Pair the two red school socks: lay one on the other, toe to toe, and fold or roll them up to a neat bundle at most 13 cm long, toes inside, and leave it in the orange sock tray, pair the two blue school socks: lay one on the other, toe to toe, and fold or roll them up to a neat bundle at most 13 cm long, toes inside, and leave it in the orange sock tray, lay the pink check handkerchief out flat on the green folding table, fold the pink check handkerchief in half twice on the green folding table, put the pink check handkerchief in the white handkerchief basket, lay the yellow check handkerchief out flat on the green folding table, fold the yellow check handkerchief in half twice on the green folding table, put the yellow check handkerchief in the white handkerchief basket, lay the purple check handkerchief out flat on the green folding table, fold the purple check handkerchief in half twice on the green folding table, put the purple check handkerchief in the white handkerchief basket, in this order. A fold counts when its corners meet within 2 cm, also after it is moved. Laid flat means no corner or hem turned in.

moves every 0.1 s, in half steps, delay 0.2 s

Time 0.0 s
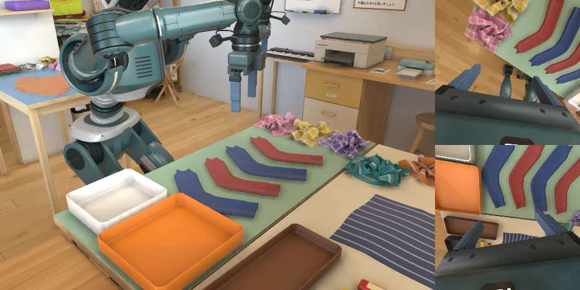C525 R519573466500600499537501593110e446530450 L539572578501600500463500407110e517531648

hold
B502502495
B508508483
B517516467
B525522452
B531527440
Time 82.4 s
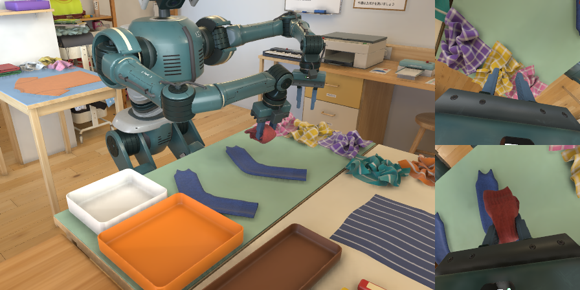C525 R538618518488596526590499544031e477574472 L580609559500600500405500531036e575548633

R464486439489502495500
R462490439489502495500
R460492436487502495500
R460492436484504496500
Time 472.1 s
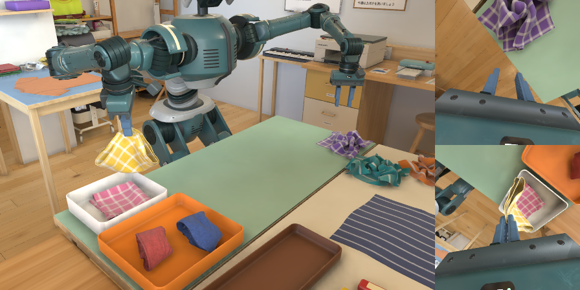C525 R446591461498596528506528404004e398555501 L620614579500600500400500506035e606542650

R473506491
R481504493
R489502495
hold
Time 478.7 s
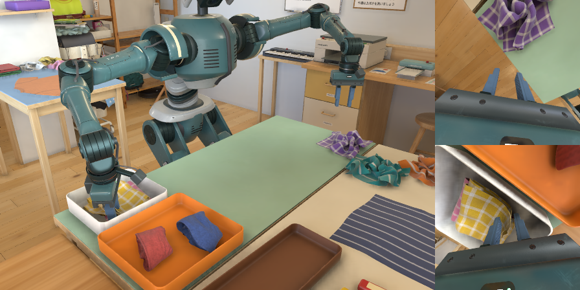C525 R438636440498597523506523403028e407564492 L620614579500600500400500506035e606542650

R500498492486500499503
R500496494488500499500
R501496496492500500500
R500492498496500501500
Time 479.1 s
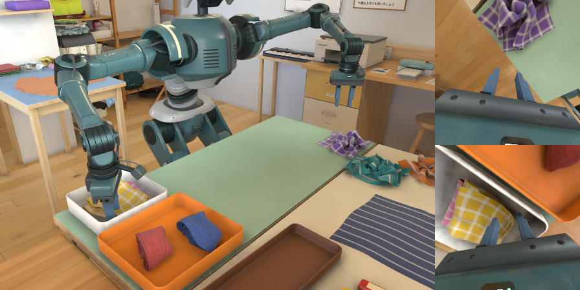C525 R438636438499599511506511401038e404561495 L620614579500600500400500506035e606542650

R500488500496500499500
R500480502
R499476504496500499500
R501476504
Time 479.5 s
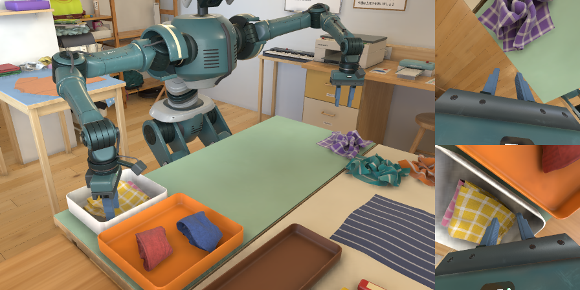C525 R438634438499600507506507400038e402559496 L620614579500600500400500506035e606542650

R500476506496500501500
R499476510496500501500
R501476513496500499500
R500478515496500499500
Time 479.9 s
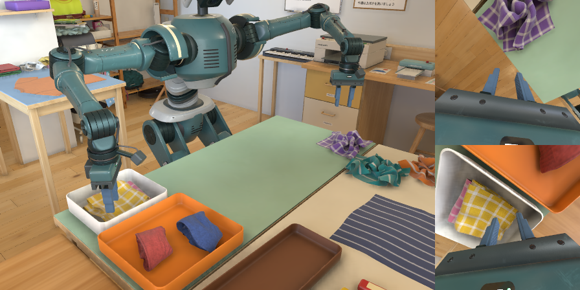C525 R438628439499600504506504400038e400556498 L620614579500600500400500506035e606542650

R500480516496500499500
R498484516496500499500
R499488512
R500494506
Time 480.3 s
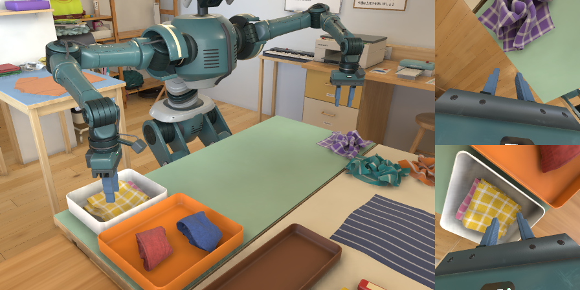C525 R438624442500600501506501400038e397553502 L620614579500600500400500506035e606542650

R500498502
hold
hold
R497500497500504500500
R491500494500508500500
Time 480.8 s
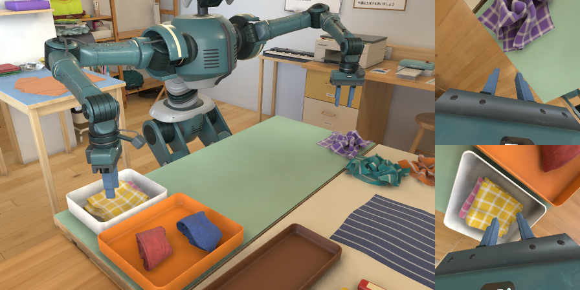C525 R438623444500600500506500400038e396551504 L620614579500600500400500506035e606542650

R488500491500514500500
R486502488500516500500
R483502485500520500500
R479500484500524500500
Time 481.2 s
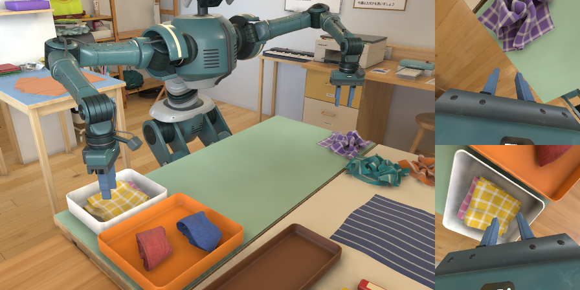C525 R436623442500600500499500400038e396551503 L620614579500600500400500506035e606542650

R478500482500526502500
R476500480500528502500
R476500480500528500500
R476500482498528500500
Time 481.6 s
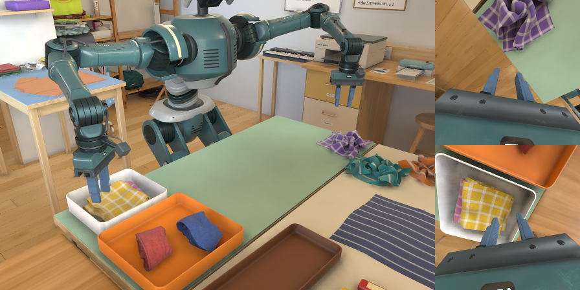C525 R432623438500600500481500402038e396552503 L620614579500600500400500506035e606542650

R476502482498526500500
R476502482500526500500
R478500482500528500500
R476500482500528500500
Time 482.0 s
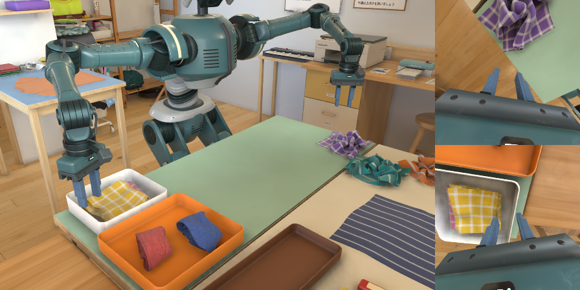C525 R427623435500600500463500407038e397552502 L620614579500600500400500506035e606542650

R476500482500526500500
R476502482500528502500
R478502482500528502500
R476500482500528500500
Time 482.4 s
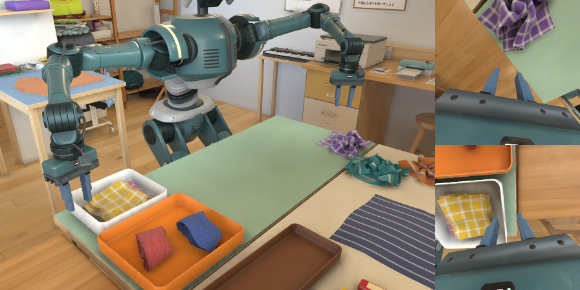C525 R421623430500600500442500418038e398554500 L620614579500600500400500506035e606542650

R476500482500528500500
R478500482500526500500
R478500482498526500500
R478500482498524500500
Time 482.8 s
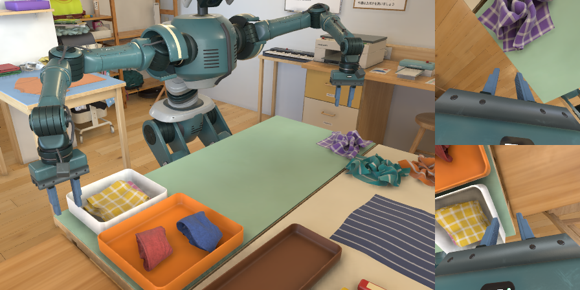C525 R416623426500600501426500432038e400556499 L620614579500600500400500506035e606542650

R481500485500520502500
R485500488500518502500
R488500489500516500500
R490500491500512500500
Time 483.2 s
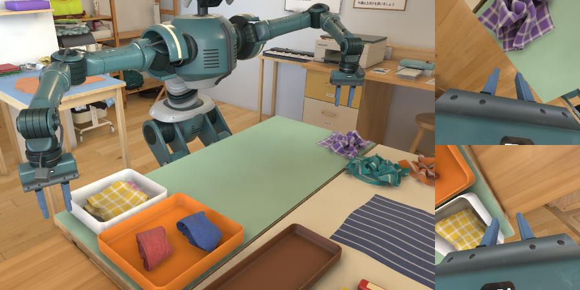C525 R412623422500600500416500446038e402558497 L620614579500600500400500506035e606542650

hold
hold
hold
R502500500500504500500
R505500503500510500497
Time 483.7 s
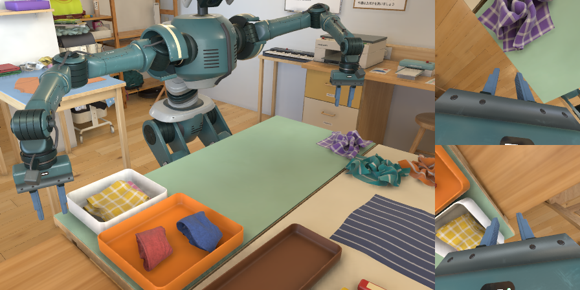C525 R410623421500600500412500452038e403559495 L620614579500600500400500506035e606542650

R509500506500514500500
R509500506500518500497
R511500507500522500500
R513500507500524500496
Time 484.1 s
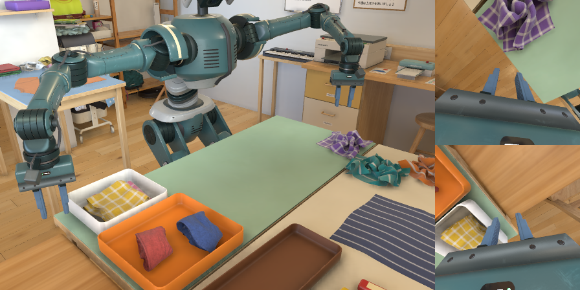C525 R412623422500600500409500459032e403559496 L620614579500600500400500506035e606542650

R514500510500526500500
R516500510500530500497
R518500511500532500500
R516500510500534500496
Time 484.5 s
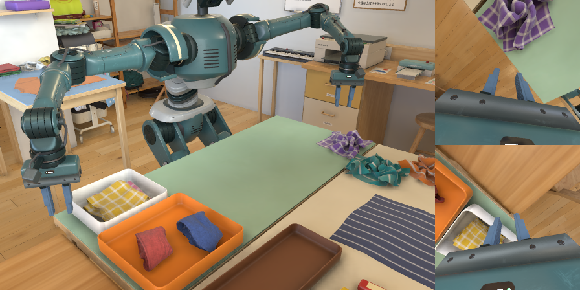C525 R414623423500600500403500474028e402557497 L620614579500600500400500506035e606542650

R515500512500534500500
R517500513500534500496
R517500513500534498500e492498506
R515500512500534498496e492502506
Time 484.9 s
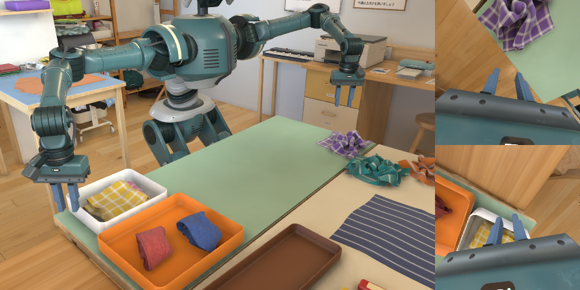C525 R418623426500600500400500503018e400556498 L620614579500600500400500506035e606542650

R515500512500534500500
R515502512500532500500
R517502513500532500500
R517504515502532499496
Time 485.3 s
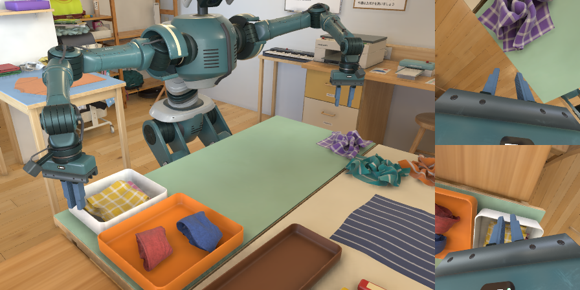C525 R421623429500600500404500528013e399556499 L620614579500600500400500506035e606542650

R517506515502530499500
R517508515502528499500
R515510514502528499500
R514512512502528499500
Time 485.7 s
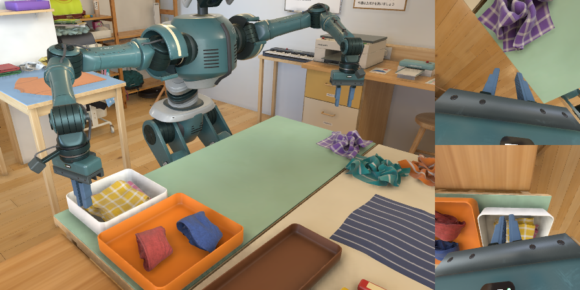C525 R425624432501600501413500550008e398555500 L620614579500600500400500506035e606542650

R508512508502526499500
R505514505500522498503
R501514502500512500503
R502514500500504500497
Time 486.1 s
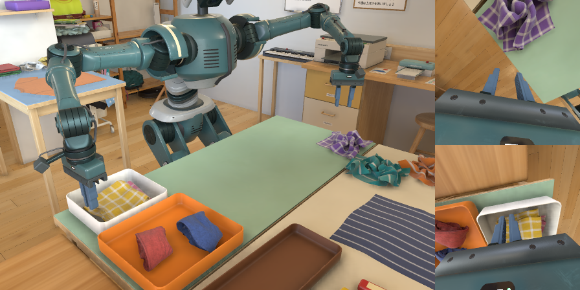C525 R428627434502600503425500566008e398554500 L620614579500600500400500506035e606542650

R502518500
R500520500
R500520500
R500520500
